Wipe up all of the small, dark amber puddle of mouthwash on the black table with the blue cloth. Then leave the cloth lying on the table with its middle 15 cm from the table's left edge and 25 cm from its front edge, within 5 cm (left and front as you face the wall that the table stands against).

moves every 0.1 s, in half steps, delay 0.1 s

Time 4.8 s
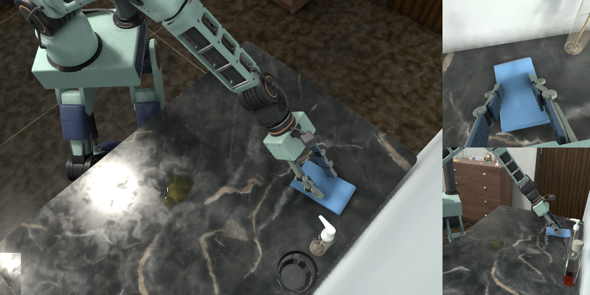C562 R548706334555574460441500419048e451592380

R498508501501500502500
hold
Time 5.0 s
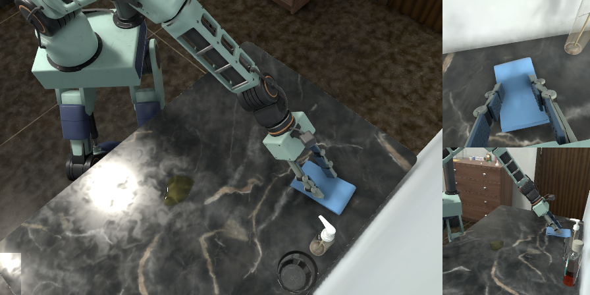C562 R548706334555574460441500419050e451592380

hold
hold
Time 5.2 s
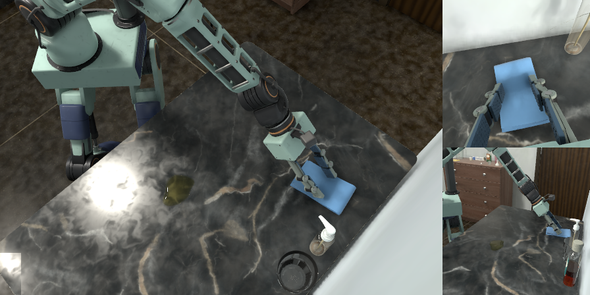C562 R548706334555574460441500419050e451592381

R492508506501500502490
R488508512501500502490
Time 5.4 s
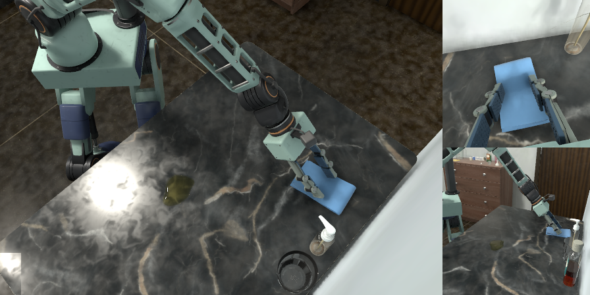C562 R548706334555574460441500419050e451591380

R486508513501500502490
R486508513501500502490
